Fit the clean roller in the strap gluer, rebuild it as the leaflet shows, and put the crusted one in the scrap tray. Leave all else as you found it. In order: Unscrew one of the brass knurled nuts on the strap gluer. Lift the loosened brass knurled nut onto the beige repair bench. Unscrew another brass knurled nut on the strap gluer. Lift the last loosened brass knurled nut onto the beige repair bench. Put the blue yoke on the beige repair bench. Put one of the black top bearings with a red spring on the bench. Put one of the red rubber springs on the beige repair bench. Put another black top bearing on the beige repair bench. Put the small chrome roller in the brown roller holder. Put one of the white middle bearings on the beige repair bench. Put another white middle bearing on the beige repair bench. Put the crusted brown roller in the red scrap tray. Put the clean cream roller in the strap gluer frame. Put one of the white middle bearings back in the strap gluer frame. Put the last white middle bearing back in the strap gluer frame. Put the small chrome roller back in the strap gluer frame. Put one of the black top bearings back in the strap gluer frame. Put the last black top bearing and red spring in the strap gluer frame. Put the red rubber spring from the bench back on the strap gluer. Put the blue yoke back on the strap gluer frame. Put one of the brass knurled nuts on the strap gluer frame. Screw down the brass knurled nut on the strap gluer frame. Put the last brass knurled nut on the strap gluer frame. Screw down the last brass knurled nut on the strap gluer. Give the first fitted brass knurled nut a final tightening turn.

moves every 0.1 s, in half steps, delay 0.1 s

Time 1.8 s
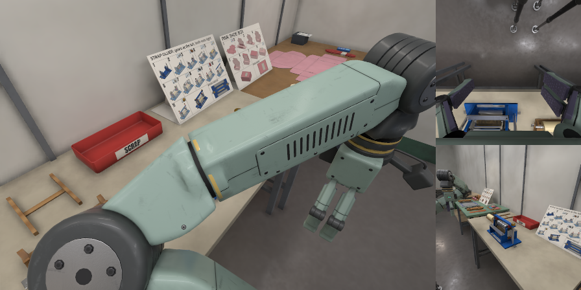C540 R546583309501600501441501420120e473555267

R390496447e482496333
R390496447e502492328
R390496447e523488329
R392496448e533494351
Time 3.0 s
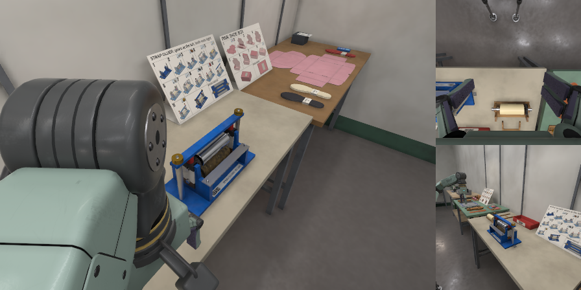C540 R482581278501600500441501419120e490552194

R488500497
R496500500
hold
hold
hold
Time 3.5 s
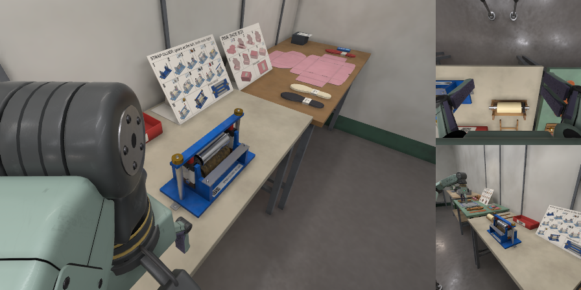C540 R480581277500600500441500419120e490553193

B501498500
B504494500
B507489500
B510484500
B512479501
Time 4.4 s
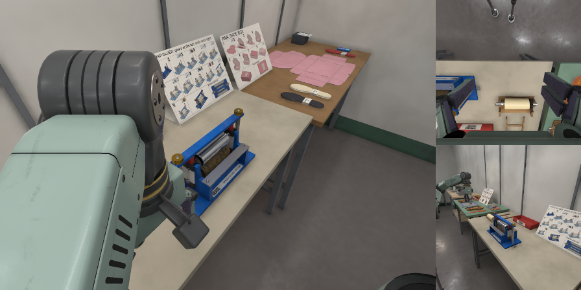C540 R481581293500600500441500419120e492553212

B522463501
B523461501
B525460501
B526458501
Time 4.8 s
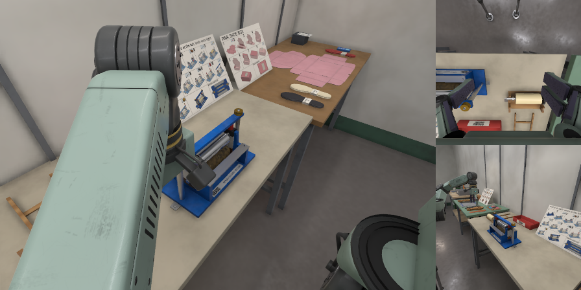C540 R483581313500600500441500419120e493553232

B526457501
B527457501
B526458501
B525459501
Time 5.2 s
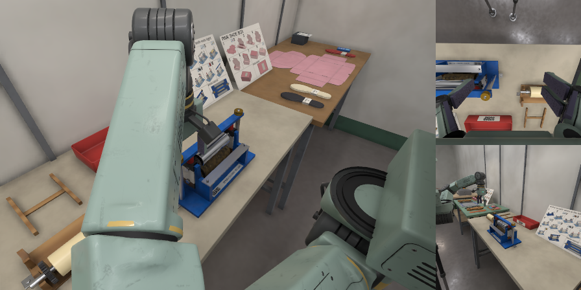C540 R484581337500600500442500419120e495553254

B525459501
B525459501
B524462501
B522465500
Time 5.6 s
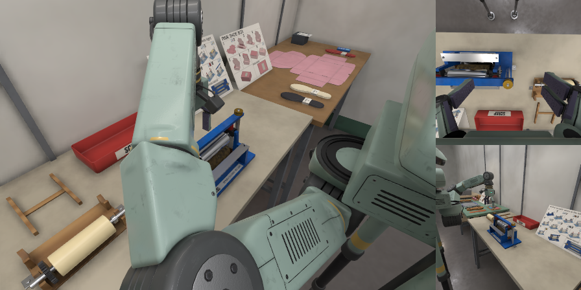C540 R486581355500600500442500419120e497553274

B519468500
B517471501
B516475501
B514479500
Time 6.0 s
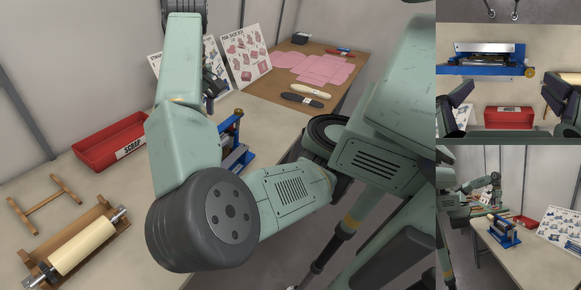C540 R487581371500600500442500418120e498553289

B510483500
B507487501
B505491501
hold
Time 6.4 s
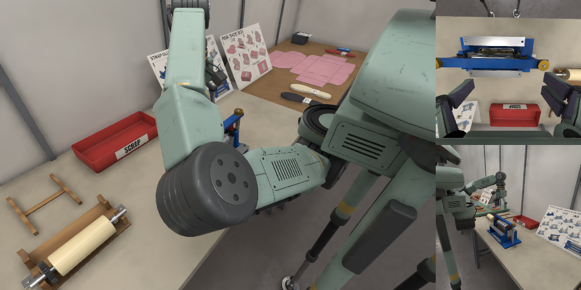C540 R488581379500600500442500418120e499553296

hold
hold
hold
hold
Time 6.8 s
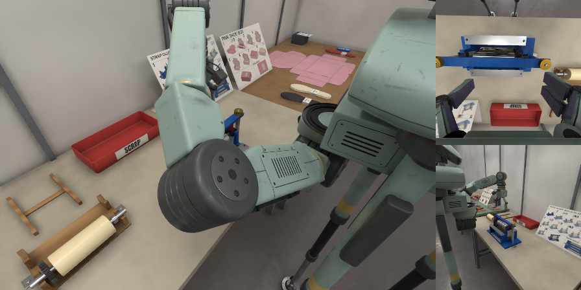C540 R487581379500600500442500418120e499553295

E506501
E527503
E558507
E585511
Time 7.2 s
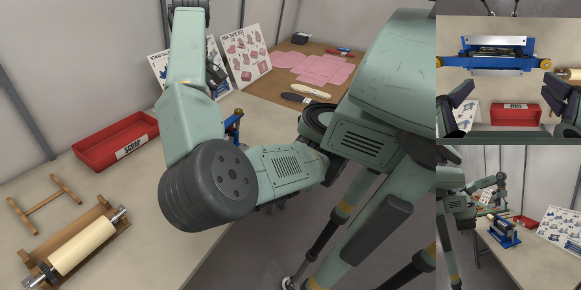C540 R487581379500600500442500418120e499553296

E598512
E588511
E559507
hold
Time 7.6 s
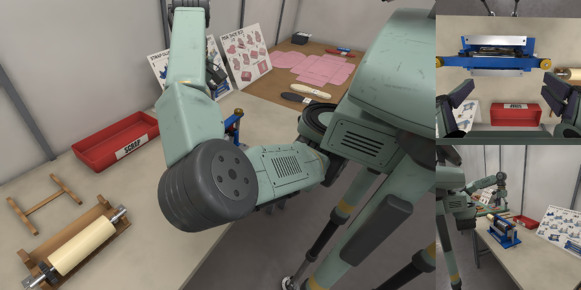C540 R487581379500600500442500418120e499553296

hold
hold
hold
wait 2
R491500481500502500460
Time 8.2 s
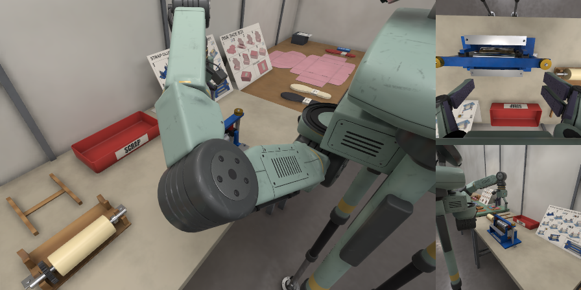C540 R487581379500600500442500418120e499553296

R479498458500504500460e527502468
R466502433500510500460e544506451
R460510418500514500460e553510444
R461526422500514500460e550518446
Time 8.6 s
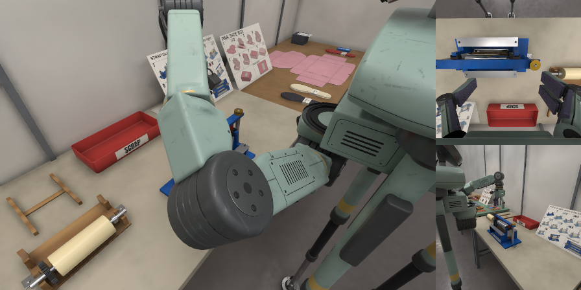C540 R482581368500600500438500422106e507555286

R470540438498514501460e532530459
R483548466498510501460e516534471
R493548487498504501460e515512484
R499544498498500501466e519492489
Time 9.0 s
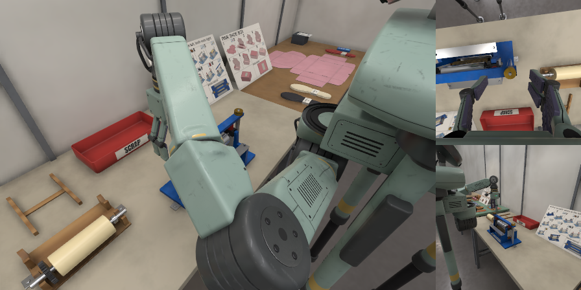C540 R477592357500600500431500427065e512560279

R500536500500500500500e514494492
R500522500
R500508500
hold
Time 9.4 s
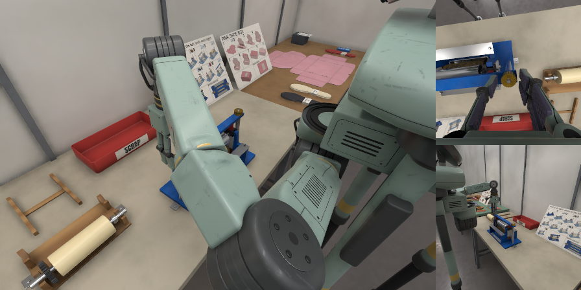C540 R477597357500600500431500427040e514560278

R500500500500500500480
R500500500
hold
hold
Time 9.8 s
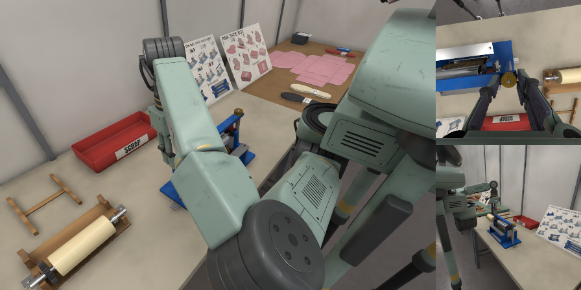C540 R476597357500600500431500427029e514560278

hold
hold
hold
R500500500500500500490
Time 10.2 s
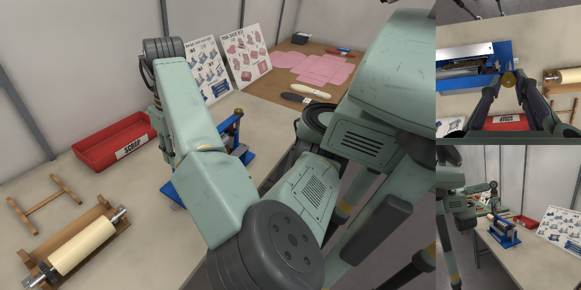C540 R476597357500600500431500427028e514560278

hold
hold
hold
hold
R501498502500450500500
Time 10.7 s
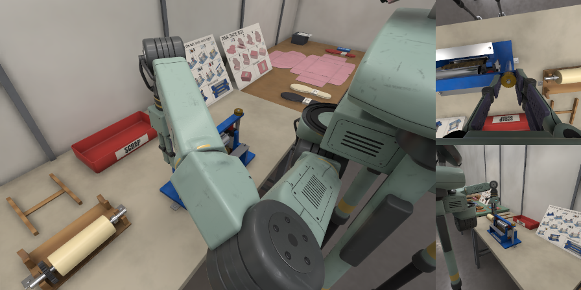C540 R476597357500600500435500424028e514560278

R501498502500400500500
R500498500500384500500e524462502
R500498500498380501500e511482502
R501498502498380501500e500498500
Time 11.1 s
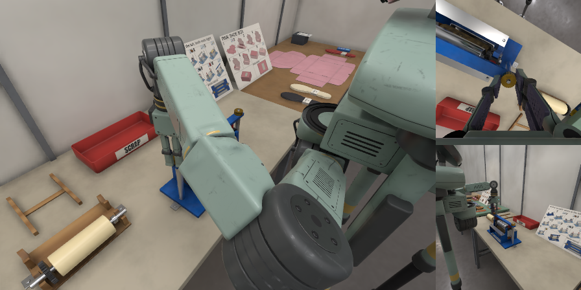C540 R476597357500600500506500400028e518553278

R501498502500382500500e501494502
R501498502500382500500e501496502
R501498502500382500500e498500501
R501498502500382500500e497502500
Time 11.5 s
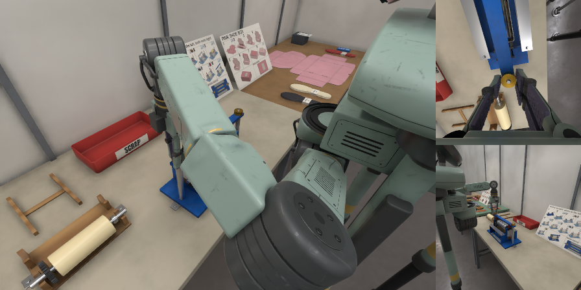C540 R476597357500600500582500442028e518553279

R501498502500382500500e501496502
R501498502500380500500e501498502
R501498502500384500500e496506498
R501498502500380500500e497502500
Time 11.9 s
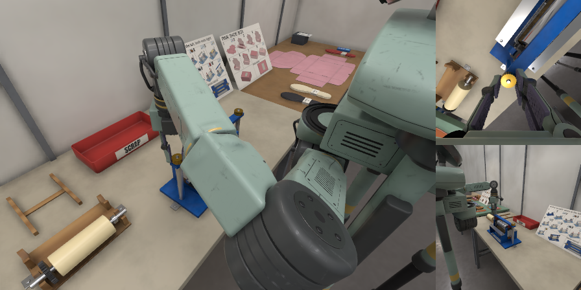C540 R476597357500600500596500528028e518553279

R500498503500384500500e504490502
R500498503501382502500e503496500
R500498503501380502500e496508498
R500498503500380500500e497504500
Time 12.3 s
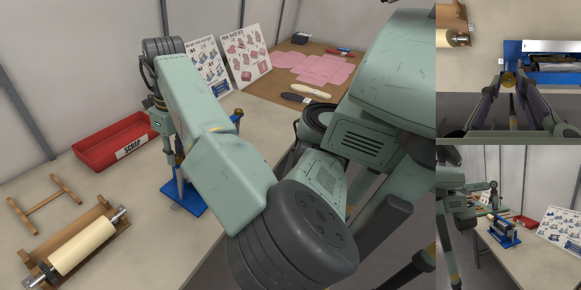C540 R477597357500600500538500593028e518553278

R500498503500382500500e500500500
R500498503498382501500e501496502
R500498503498382501500e498498501
R500498503498380501500e494506499
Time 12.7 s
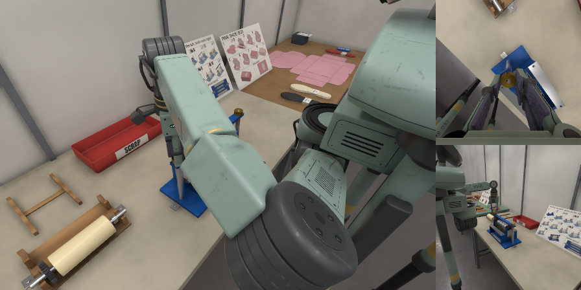C540 R477597357500600500451500587028e519553279

R498498501500382500500e498500501
R498498501500380500500e504492502
R498498501500390500500e507486503
R500498500500432500500
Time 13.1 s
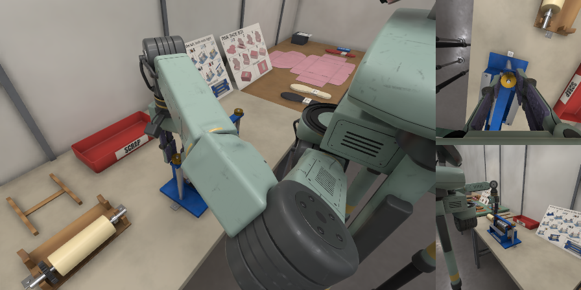C540 R477597357500600500402500519028e519552279

R500498500500476500500
Re497502502
hold
hold
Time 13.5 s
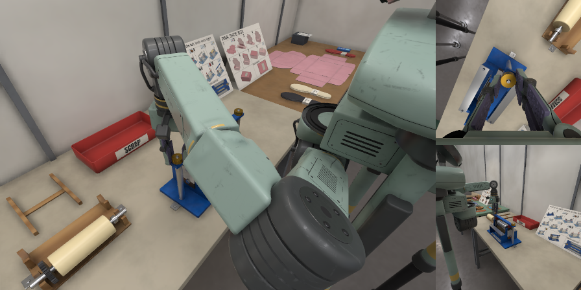C540 R477597357500600500400500508028e520551279

hold
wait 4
R500498500500504500515
R500498500500516500508
R500498500500556500500
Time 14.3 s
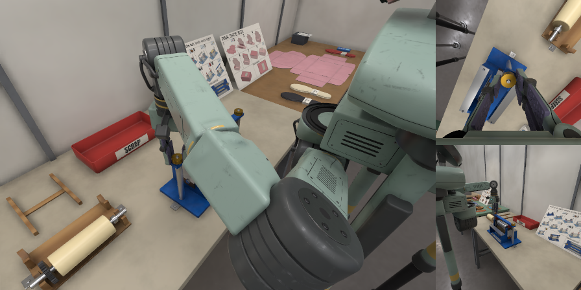C540 R477596357500600500401500514033e519552279

R500500500500594500500
R500500500500612500500e477534499
R500500500500616500500e493510500
R500500500500618500500e496506501
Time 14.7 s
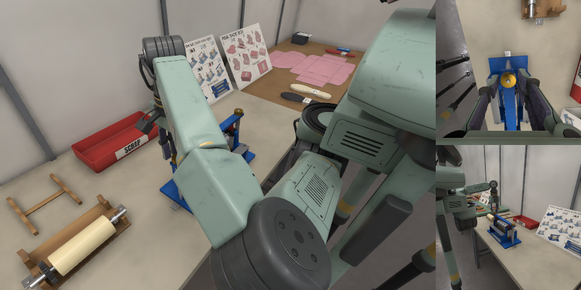C540 R477596357500600500440500580036e515558278

R500500500500618500500e496506501
R500500500500614500500e501496502
R500500500500616500500e506490501
R500500500500616500500e500498500
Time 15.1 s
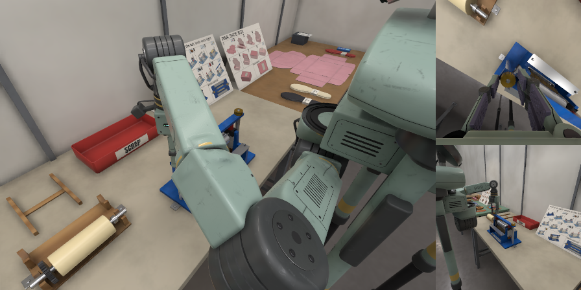C540 R477596357500600500523500597036e515558278

R500500500500618500500e497504500
R500500500500614500500e502498499
R500500500500616500500e500502500
R500500500500614500500e497506500
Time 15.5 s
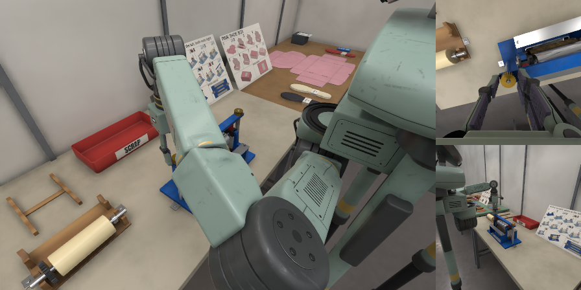C540 R477596357500600500590500543036e515559278

R500500500500618500500e500500500
R500500500500616500500e507488500
R500500500500616500500e502498499
R500500500500614500500e496506501
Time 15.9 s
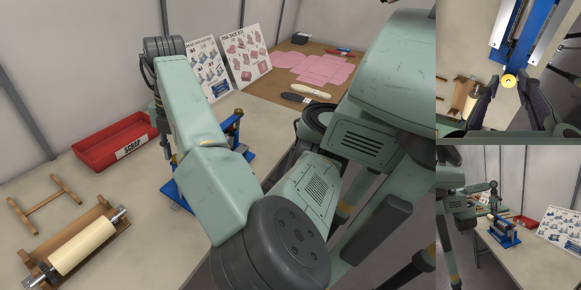C540 R477596357500600500591500458036e515558278

R500500500500616500500e500500500
R500500500500614500500e502500499
R500500500500618500500e496506501
R500500500499614498500e498500501
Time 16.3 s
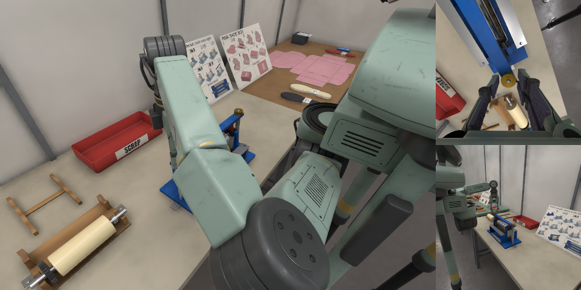C540 R477596357499600500525500403036e514559278

R500500500499616498500e506490501
R500500500500616500500e494510499
R500500500500610500484e494510499
R500500500500570500500e502498499
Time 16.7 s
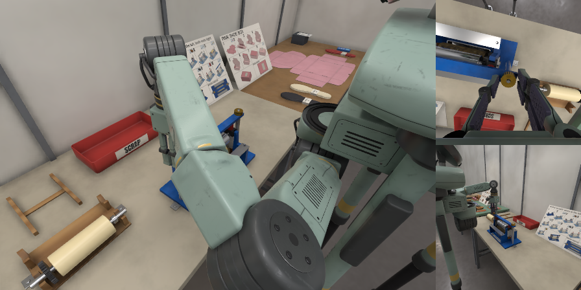C540 R477596357500600500442500419035e514560278

R500500500500522500500
R500500500500460500500
R500500500500408500500e531450502
R500500500500386500500e524462502
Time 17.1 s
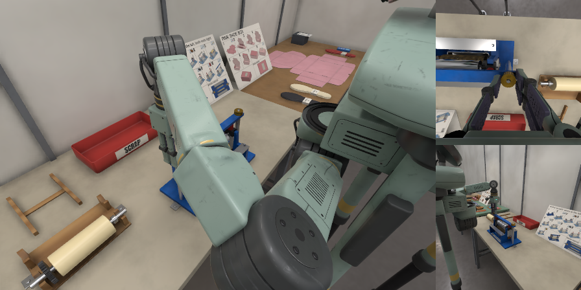C540 R477596357500600500462500408028e517554278

R500500500500382500500e508488501
R500500500500382500500e500500500
R500500500500384500500e501496502
R500500500500384500500e500500500
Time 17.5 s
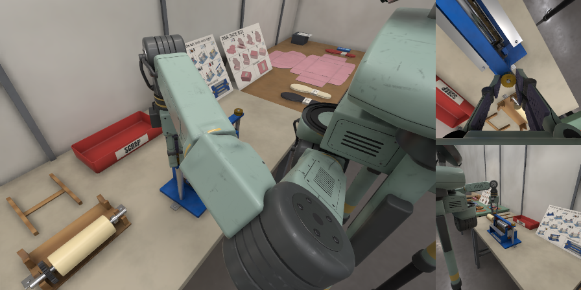C540 R476596357500600500548500413028e518552279

R500500500500382500500e500500500
R500500500500384500500e498502501
R500500500500382500500e503496500
R500500500500382500500e501498502
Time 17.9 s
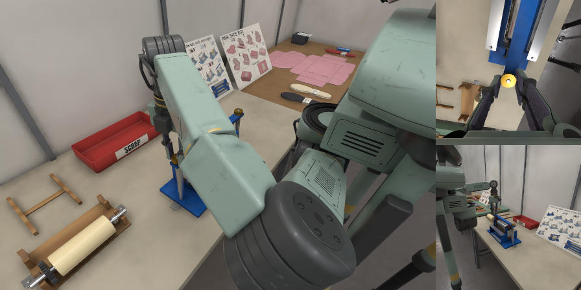C540 R476596357500600500598500483028e519552279

R500500500500380500500e496506501
R500500500500382500500e497502502
R500500500500382500500e500500500
R500500500500380500500e500500500
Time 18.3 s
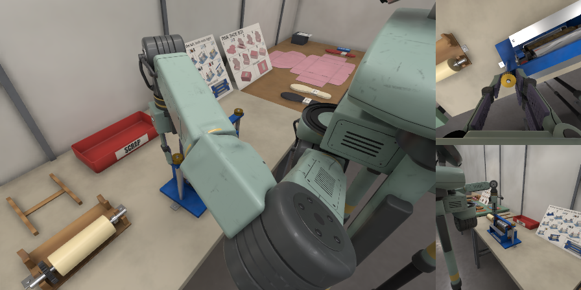C540 R477596357500600500575500567028e519553278

R500500500500382500500e498500501
R500500500500380500500e496504501
R500500500500380500500e500498503
R500500500500382500500e504492502
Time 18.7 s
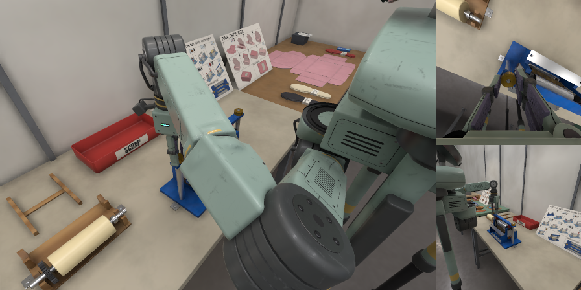C540 R477596357500600500494500600028e519553278

R500500500500384500500e501498502
R500500500500380500500e496506501
R500500500500380500500e500498503
R500500500500382500500e501496502
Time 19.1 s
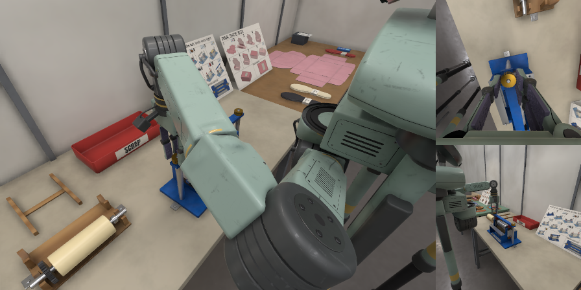C540 R477596357500600500419500559028e519552278

R500500500500388500500e497502502
R500500500500430500500e494506502
R500500500500476500500
R500500500500496500500
